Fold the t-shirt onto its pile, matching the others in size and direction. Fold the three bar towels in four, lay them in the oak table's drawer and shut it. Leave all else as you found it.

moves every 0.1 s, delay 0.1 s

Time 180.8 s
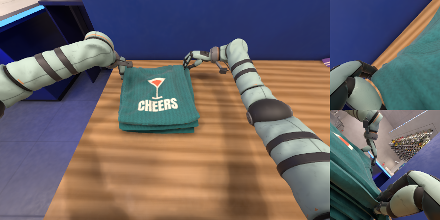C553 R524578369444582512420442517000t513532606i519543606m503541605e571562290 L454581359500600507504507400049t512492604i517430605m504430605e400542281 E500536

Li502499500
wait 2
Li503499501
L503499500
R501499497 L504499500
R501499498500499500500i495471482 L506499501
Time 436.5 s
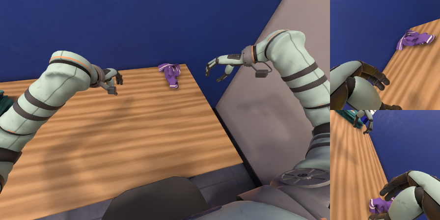C553 R550572347481598511416478550036t513515604i518563605m504564606e618564282 L452579332503598518485518403040t512487605i518435605m503434605e392575261 E485545

R475513524498512497500 L463499488501504500500
R475515525498513497500 L461499487501505500500t500503500i500497500m500498500
R474518526499514497500e473512526 L459499487501505500500m500497500e479504467
R473520527499515497500e469514526 L457499486501505500500e481504466
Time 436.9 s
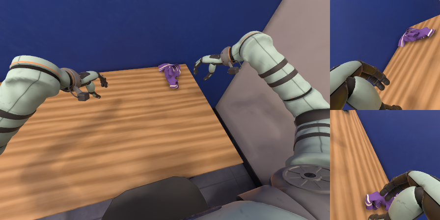C553 R540579359487599509426485566036t513515604i518563605m504564606e609567292 L436579328504598519478520404042t512488605i518433605m503433605e382576247 E485545

R473521526498515497500e467512524 L456500485500505499500e483501466
R474523525498515496500 L455500485500505500500e485500466
R476524525498516497500 L455501485501506500500
R477524523498516498500 L457502485500506500500
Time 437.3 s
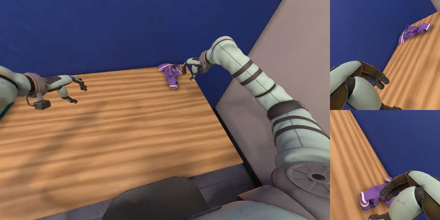C553 R529590371494600507442491581036t513515604i518563605m504564606e595571302 L416580321506598520471521407045t512489605i518432605m503431605e376576231 E485545

R479524521498515498500 L459502486500506500500
R482525520498515498500 L461503487500506501500e496501482
R484525517498514498500 L465504488499505501500e498502487
R486523515498512499500t500499500i500501500m500501500 L468503489499504500500
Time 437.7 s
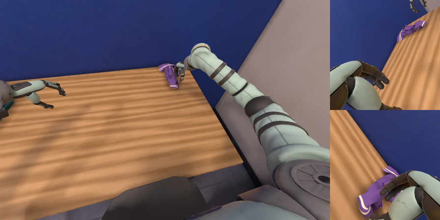C553 R521601380498600503462497592036t513515604i518563605m504564606e581575308 L398582316508598520462521410045t512489605i518432605m503431605e373576222 E485545

R488520513499511499500 L472502490500504500500
R491517509499509499500 L478502491500504501500
R496509504500505499500 L488501495
R500502501
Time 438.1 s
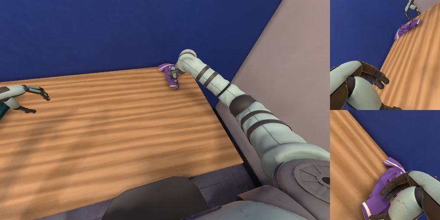C553 R516610385500600500476501597037t513514604i518564605m504564606e573576309 L387584312509598519456521412045t512489605i518432605m503431605e373575218 E485545

hold
hold
L501498499
hold
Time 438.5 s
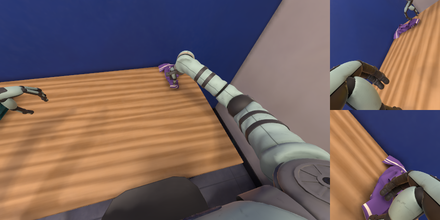C553 R516611386501600500476500597037t513514604i518564605m504564606e572576309 L387584312509598519457521412045t512489605i518432605m503431605e373575218 E485545

L502498499
R501498500
hold
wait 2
R503505500
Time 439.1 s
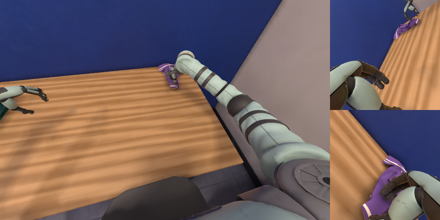C553 R516610386501600500476500597037t513514604i518564605m504564606e572576309 L387583312509598519457521412045t512489605i518432605m503431605e373575218 E485545

R504513501
R504517501
R503519501
R503518500
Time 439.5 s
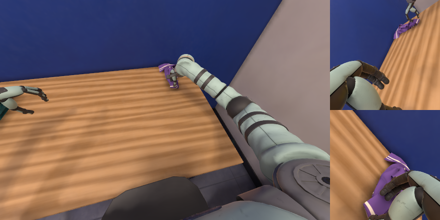C553 R517617387501600500476500597037t513514604i518564605m504564606e572579308 L387583312509598519457521412045t512489605i518432605m503431605e373575218 E485545

R501515499
R501509499
R501503499
hold
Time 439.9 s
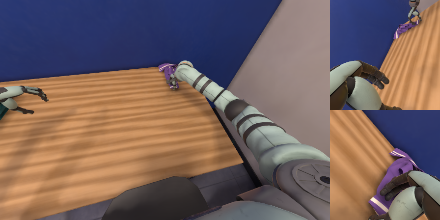C553 R517623387500600500476500597037t513514604i518564605m504564605e571581307 L387583312509598519457521412045t512489605i518432605m503431605e373575218 E485545

R501500499i500501500
Rt500501500i499500500
Rt500507499i500496499m500498499
Rt500502500i500498500m500498500
R501499500t500503500i500498500m500499500
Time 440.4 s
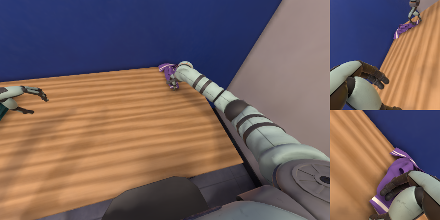C553 R517623387501600500476500597032t513518604i518562605m504563605e571581307 L387583312509598519457521412045t512489605i518432605m503431605e373575218 E485545

Rt501510498i500494499m500496499
Rt500499500i500500501m500500501
R501499500t501508499i500495500m500497500
Rt501514497i500490498m500495499
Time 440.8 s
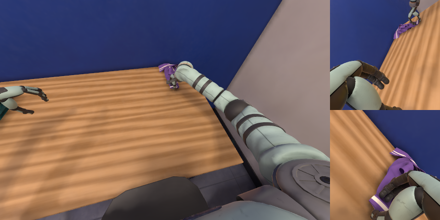C553 R517623387501600500476500597027t513521604i518560605m504561605e571581308 L387583312509598519457521412045t512489605i518432605m503431605e373575218 E485545

Rt501517496i500488497m500493499
Rt501515496i499489497m500493499
Rt500506498i500495499
Rt500501500i500498500
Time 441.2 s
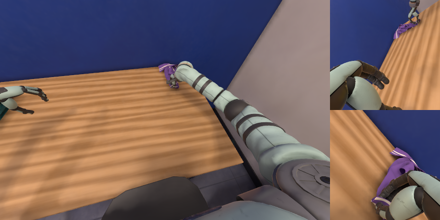C553 R517623387501600500476500597003t514535601i517549603m504553604e571581307 L387583312509598519457521412045t512489605i518432605m503431605e373575218 E485545

R500498500t500499500i500499500m500498500
Rt500501500i500498500m500498500
Rt500508497i500494498m500496499
R501498500t501511496i500492498m500495499
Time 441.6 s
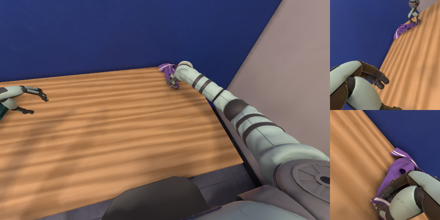C553 R517623388501600500476500597002t514535601i518548603m504551604e570581308 L387583312509598519457521412045t512489605i518432605m503431605e373575218 E485545

R501498501t501513495i499491497m500494499
R500499501t501514494i499490496m500495498
Ri499489496m500495498
R501499500t502515494m500495498
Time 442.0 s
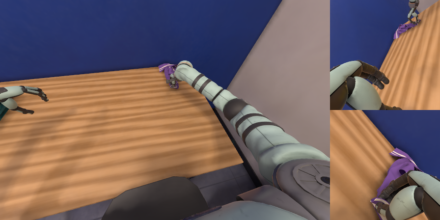C553 R517623388501600500476500597000t514536602i517547604m503549604e570580308 L387583312509598519457521412045t512489605i518432605m503431605e373575218 E485545

Rm500495498
Rt502516493i499488495m500494498
Ri499487495
hold
Rm501494498
Rt502517492i500486494
R501497499
R500491497m500494497
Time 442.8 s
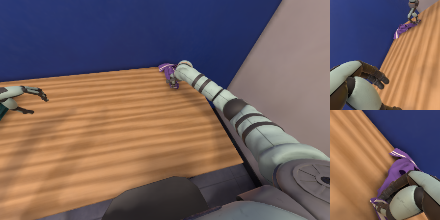C553 R517623388501600500476500597000t513536602i516547604m504547604e570580308 L387583312509598519457521412045t512489605i518432605m503431605e373575218 E485545

R500483496501499501500
R500477495502499501500
R499475495502499501500
R498473494
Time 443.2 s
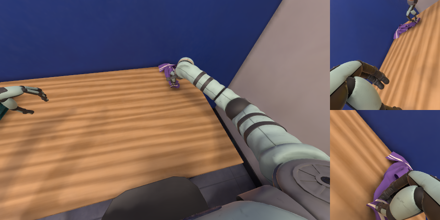C553 R516616387500600502475498597000t513536602i516547604m503547604e573578308 L387583312509598519457521412045t512489605i518432605m503431605e373575218 E485545

R498472493502498500500
R497470492502498501500
R497469492502498501500
R496467491503498501500
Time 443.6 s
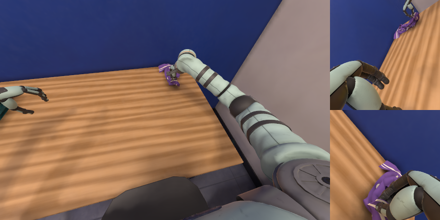C553 R515603384499600505473494596000t513536602i516547604m503547604e575575309 L387583312509598519457521412045t512489605i518432605m503431605e373575218 E485545

R494466489504497501500
R493465488504497502500
R493465487504497502500
R492464486504497502500
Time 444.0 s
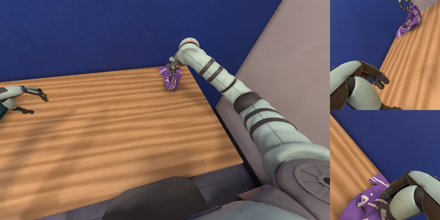C553 R512589380496599512469488594000t513536602i516547604m503547604e577571310 L387583312509598519457521412045t512489605i518432605m503431605e373575218 E485545

R491463485504497502500
R489463484504496501500
R489463484504496501500
R489463485504497502500
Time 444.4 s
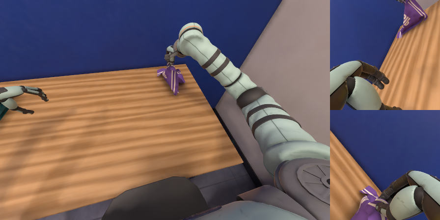C553 R507573374493598518465481591000t513536602i516547604m503547604e577566312 L387583312509598519457521412045t512489605i518432605m503431605e373575218 E485545

R488462485505497502500
R488462485505496502500
R489462485505496503500
R489463486505496503500
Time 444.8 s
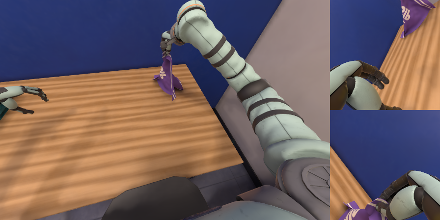C553 R501557368489596525460473588000t513536602i516547604m503547604e574559314 L387583312509598519457521412045t512489605i518432605m503431605e373575218 E485545

R489463486505496503500
R488463486506496504500t503517492
R488464487506496504500
R488465487505496503500
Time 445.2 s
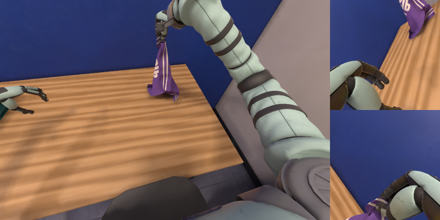C553 R495541362483593532457463583000t513536602i516547604m503547604e571552316 L387583312509598519457521412045t512489605i518432605m503431605e373575218 E485545

R487466487505497503500
R487467488505497503500
R488468488505496503500
R489470488505496503500
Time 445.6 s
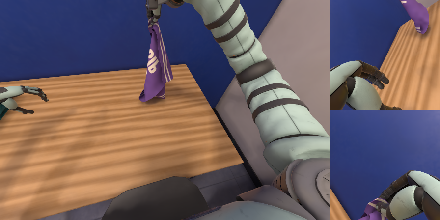C553 R489526357477590538455456577000t513536602i516547604m503547604e566544317 L387583312509598519457521412045t512489605i518432605m503431605e373575218 E485545

R489471489505497503500
R490472490504497503500
R490474490504497503500
R491476491504498503500
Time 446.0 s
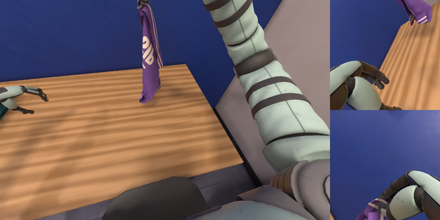C553 R483514353472586543453449572000t513536602i516547604m503547604e561538318 L387583312509598519457521412045t512489605i518432605m503431605e373575218 E485545

R492478492504498502500
R492480492504498502500
R494483493503498502500
R497489496
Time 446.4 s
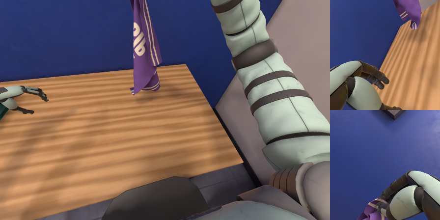C553 R479505350468583546452444567000t513536602i516547604m503547604e557533317 L387583312509598519457521412045t512489605i518432605m503431605e373575218 E485545

R500496498
hold
hold
hold
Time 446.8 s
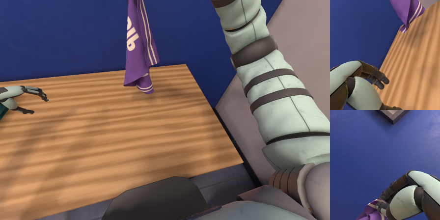C553 R478504350467582547452443567000t513536602i516547604m503547604e557533317 L387583312509598519457521412045t512489605i518432605m503431605e373575218 E485545

hold
hold
R503498499
hold
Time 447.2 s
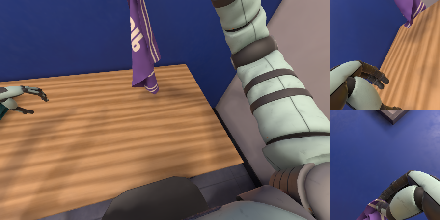C553 R478504350467582547452443567000t513536602i516547604m503547604e557533317 L387583312509598519457521412045t512489605i518432605m503431605e373575218 E485545

R502499498
hold
hold
hold
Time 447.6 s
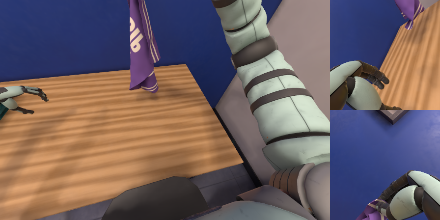C553 R478504349467582547452443567000t513536602i516547604m503547604e557533317 L387583312509598519457521412045t512489605i518432605m503431605e373575218 E485545

hold
hold
hold
hold
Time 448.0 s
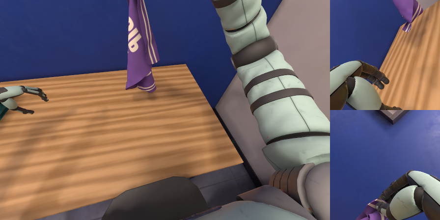C553 R478504349467582547452443567000t513536602i516547604m503547604e557533317 L387583312509598519457521412045t512489605i518432605m503431605e373575218 E485545

hold
hold
hold
hold
